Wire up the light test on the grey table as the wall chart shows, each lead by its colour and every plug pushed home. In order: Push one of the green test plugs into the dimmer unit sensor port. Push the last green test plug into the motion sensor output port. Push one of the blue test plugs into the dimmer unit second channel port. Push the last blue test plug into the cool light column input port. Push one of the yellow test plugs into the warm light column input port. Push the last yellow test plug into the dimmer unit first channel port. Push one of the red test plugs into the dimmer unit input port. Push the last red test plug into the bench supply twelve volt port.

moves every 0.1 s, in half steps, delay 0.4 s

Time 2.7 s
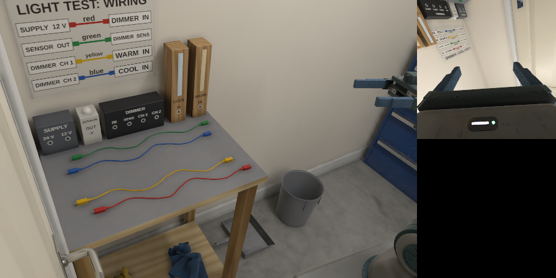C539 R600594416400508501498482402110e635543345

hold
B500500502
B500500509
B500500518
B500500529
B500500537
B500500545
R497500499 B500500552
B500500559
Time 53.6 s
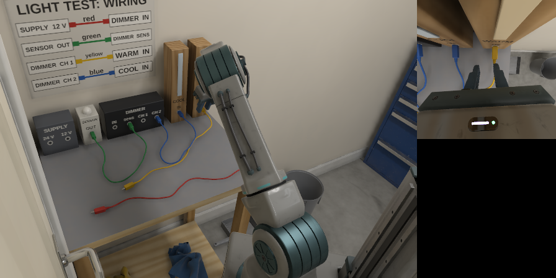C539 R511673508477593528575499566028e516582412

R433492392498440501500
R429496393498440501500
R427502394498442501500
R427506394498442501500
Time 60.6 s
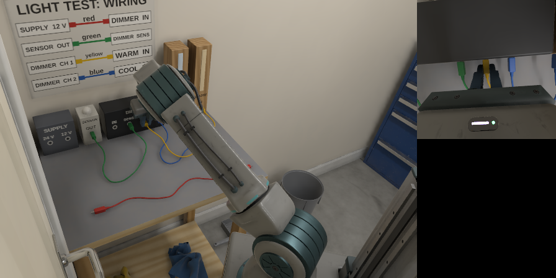C539 R462682494483594531588500548012e487592397

hold
hold
R497500497501498502516
hold
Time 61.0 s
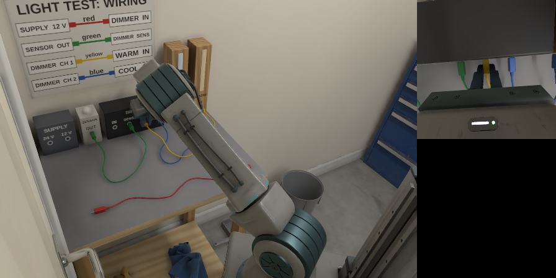C539 R462682494482593533588500548012e487591396

hold
R500500500500500500500
R510490492500504500500e495494487
R524470477500508500500
R545454459500522500500
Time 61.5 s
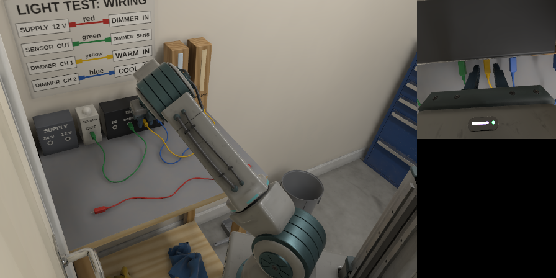C539 R461682494482593533587500549028e487590396

R573448447500542500500
R592454441500554500500
R605462442500558500500
R614474445497560499500e492474439
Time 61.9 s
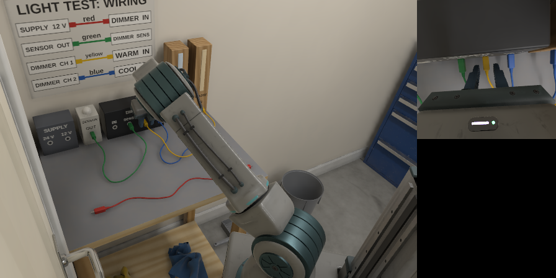C539 R464678491483593534589500545028e487585390

R618482449497562499500e487486450
R616490451497562499500e486494460
R619496452500560500500e486500473
R620506456500560500500
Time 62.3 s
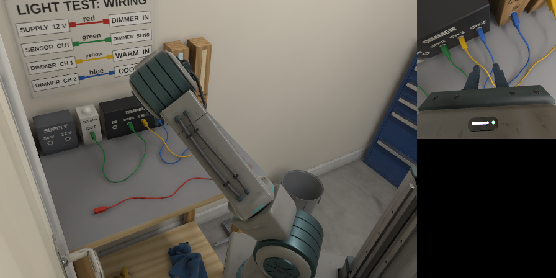C539 R484670479496593538600501508028e487575376

R620512456499560498500
R618520457497560499500
R617528459498560501500
R610538462500558500500e485536537
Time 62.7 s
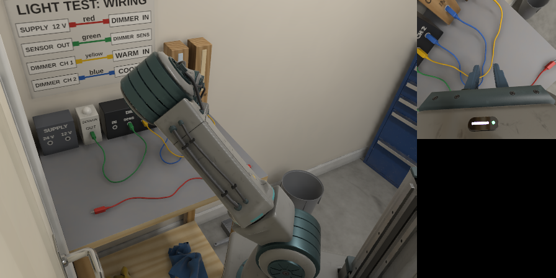C539 R509668468512593535593501464028e485574370

R596546467499552498500e483542544
R573546473499542498500e489538542
R550542480500530500500e495530535
R530530488500518500500
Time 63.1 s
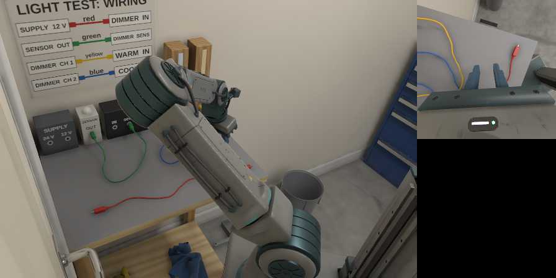C539 R534673459525593525569501428028e483579374

R511514496500508500500
hold
hold
hold
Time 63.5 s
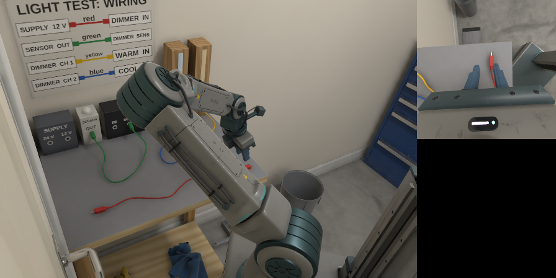C539 R548683453532593517547500412028e482585382

R500500500
R504510499
R505528496500502500500
R507540495499504498500
R506540498
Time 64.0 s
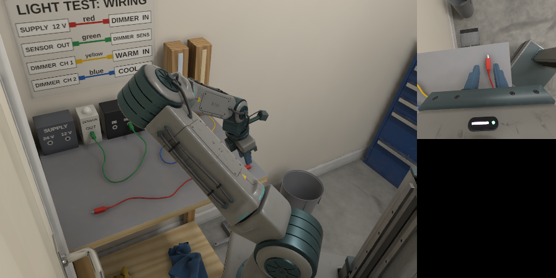C539 R549683453532593517545500411028e482585382

R502532499
R502522499
R500512500
hold
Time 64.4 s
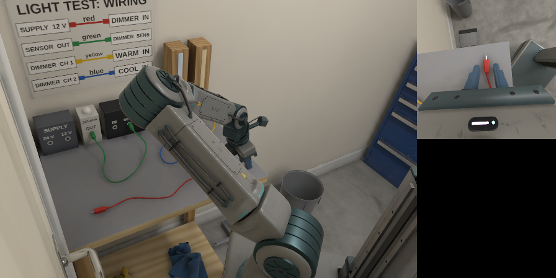C539 R550691453533593516544500410028e482588386

hold
R499502503
R499500504500500500472
hold
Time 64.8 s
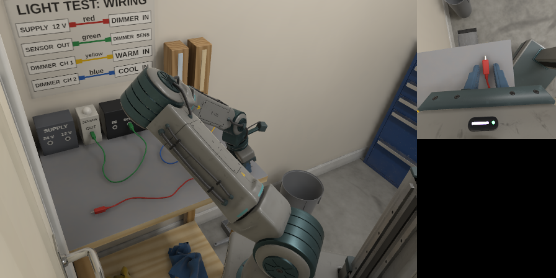C539 R550693453533593516544500410028e482589387

hold
hold
R498496501501498502500
R492474501500492500500
R477450502500484500500
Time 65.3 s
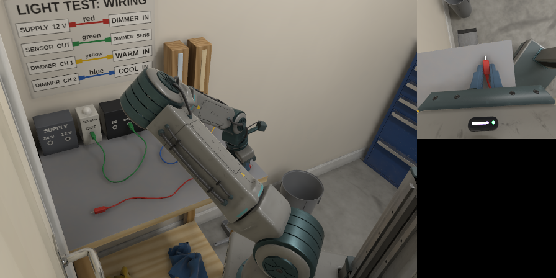C539 R550693453533593515544500410012e482590387

R443438505500470500500
R410438508500456500500e493460426
R388450511500448500500e492466427
R377464513500446500500
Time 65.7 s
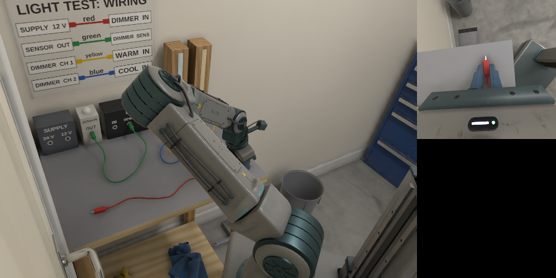C539 R549690453532593517547500412012e482586384

R372476517498446501500
R372482517498448501500
R373486519500448500500
R371492519500446500500e501496485
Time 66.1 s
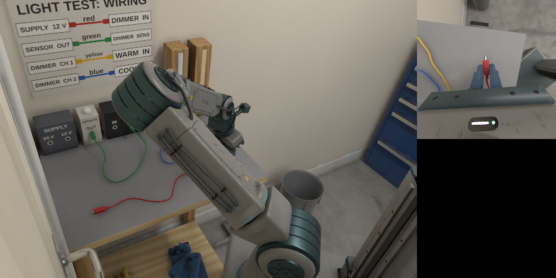C539 R529678455525593526573500432012e481578369

R369498520500446500500e499502496
R370502522500446500500e499504509
R373504525501446502500e499508522
R374508527499446503500
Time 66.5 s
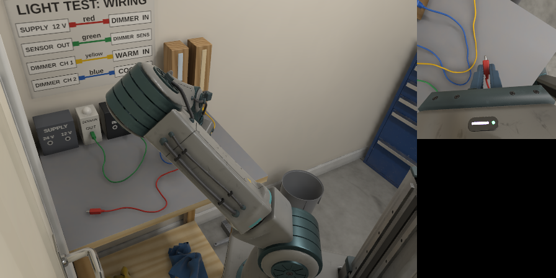C539 R502674459513593533594499465012e482575363

R375516531501448502500
R377520536501448502500
R391526540500452500500
R409528542500460500500
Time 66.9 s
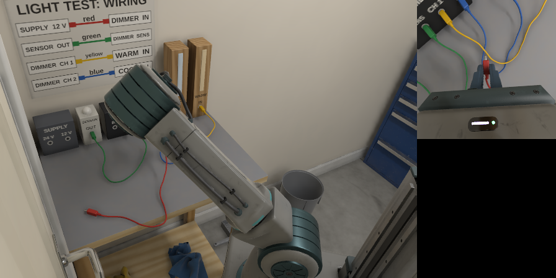C539 R474674464499593536600499504012e481578367

R434528536501474502500
R458522525499486503500
R481512513499494503500
hold
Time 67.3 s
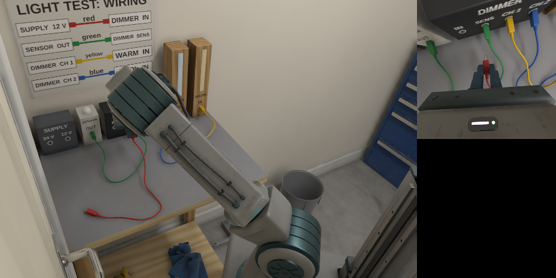C539 R450679472487594533592499539012e479586378

hold
hold
R496500512502500499500e492514503
R491498522
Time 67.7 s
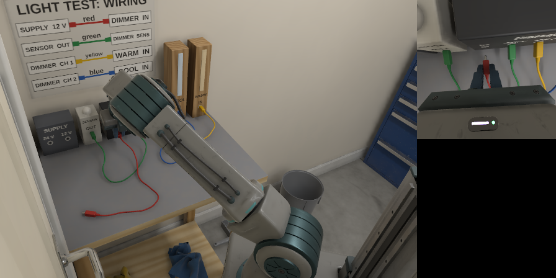C539 R441682477483594531588500548012e478591382

R487500524
R490500520
R488500521
R486500526
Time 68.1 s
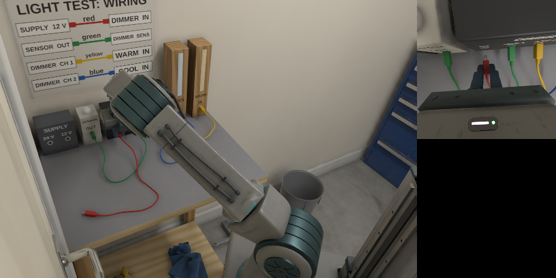C539 R441682478483593532588500548012e477593383

R487500524
R492500513
R498500505
R501500497
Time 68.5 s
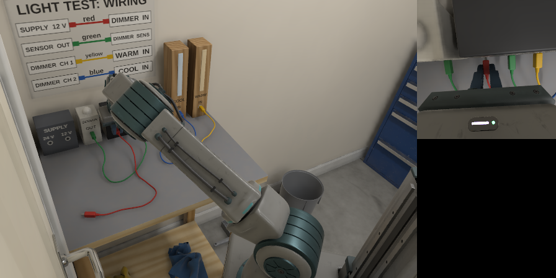C539 R439682482484594531588500548012e477597386

hold
hold
R501498497500500500516
hold
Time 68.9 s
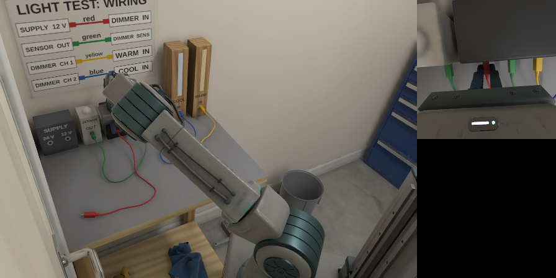C539 R439682483483594531588500548012e477596386

hold
R499500498
R501498496
R506482481500496500500
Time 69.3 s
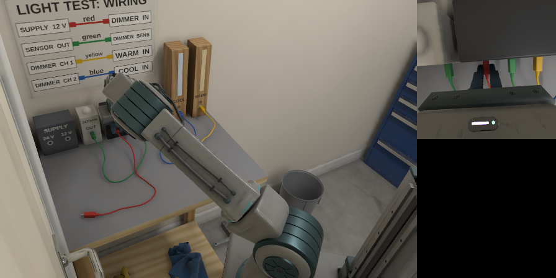C539 R439682482483593532588500548028e477595386

R513464459500490500500
R517450428500476500500
R517446403500460500500
R513454385500452500500
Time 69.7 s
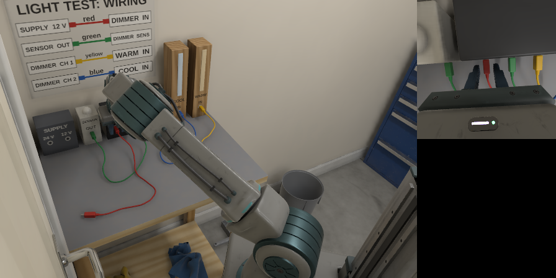C539 R439682481483593532587500549028e477593384

R506466377500450500500e554418443
R500480371499450498500
R495490370499450498500
R493500371500450500500
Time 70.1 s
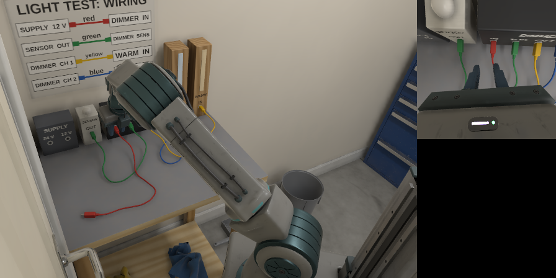C539 R442671465476593528575500566028e487574374

R493510371498450501500
R491524372497450499500
R489534377497450499500
R490544393500454500500
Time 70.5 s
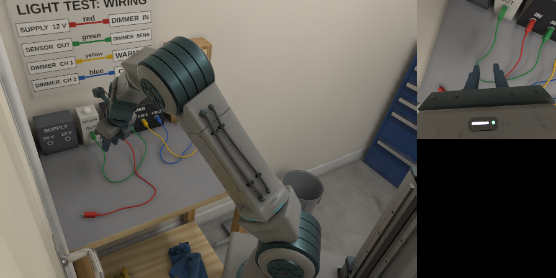C539 R442668438467593518546499589028e498561364

R493550413500460500500e496506508
R497548437498470501500e488512513
R497540461498480501500
R500524483
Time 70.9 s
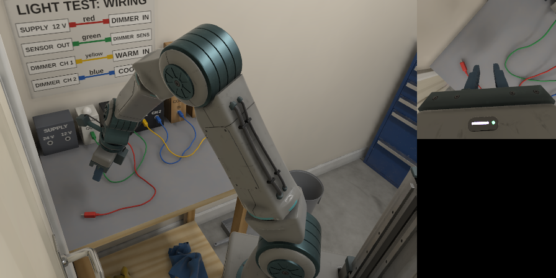C539 R439673411463593505511499599028e504557362

hold
hold
hold
hold
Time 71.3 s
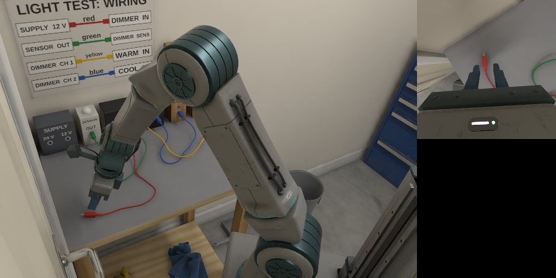C539 R439682399463593497491499600028e501559365

R492518501
R487536498
R487544498499498498500
R493536498
R498526501
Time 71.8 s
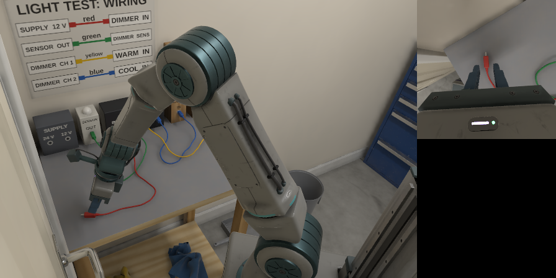C539 R438683399463593497491499600028e501560365

R500518500
hold
hold
R500504500500500500472
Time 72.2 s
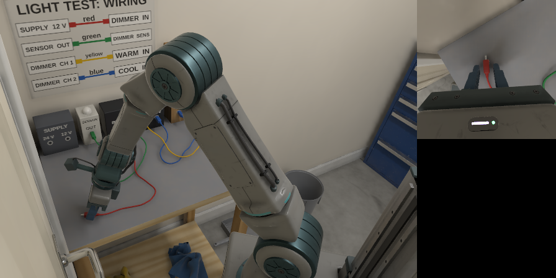C539 R436691399463593496490500600028e496565370

hold
hold
hold
R501500502500502500500
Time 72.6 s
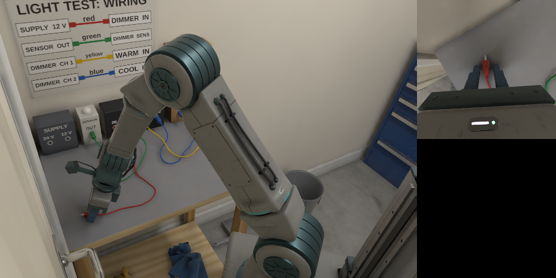C539 R436692399463593497490500600027e496565371

R498480505500508500500
R494454513500516500500
R483436536500532500500
R468434562500546500500
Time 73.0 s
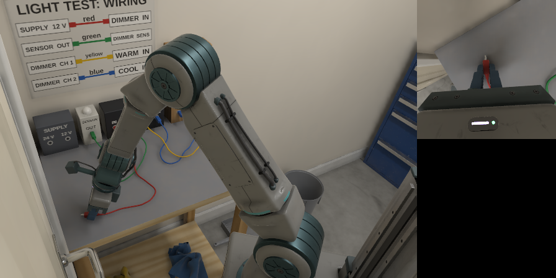C539 R436692399463593497491500600012e496565371

R457448583500552500500
R452464593502554499500
R450478600502554499500
R448488601501554502500e428562487
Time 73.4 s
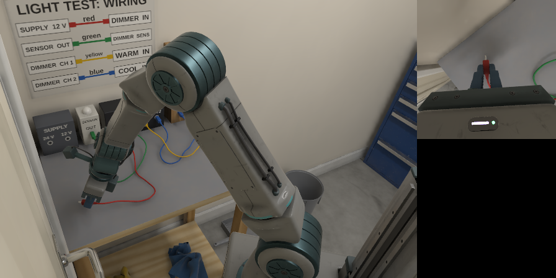C539 R433681407463593505513500599012e497562362

R446498601501556502500e425576496
R446506599503554501500e426586507
R451514595503552501500e432594517
R456518587501548502500
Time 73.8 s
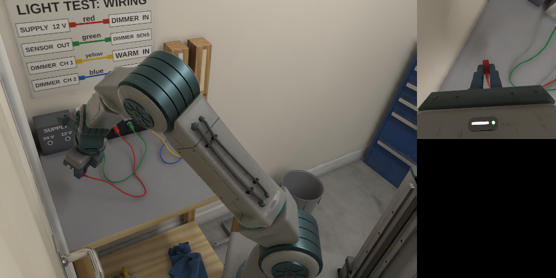C539 R423675427468593518550500586012e484571357

R465520569501538502500
R472520554501526502500
R478518541501516502500
R485516535500510500500
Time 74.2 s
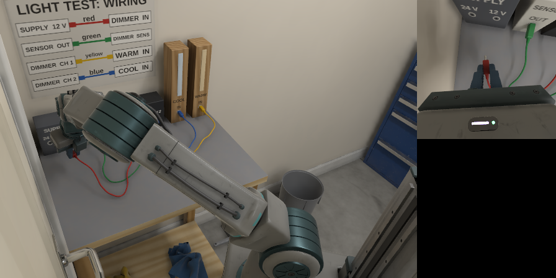C539 R412678447478593529579500561012e470591361

R492510520
R498504505
hold
hold
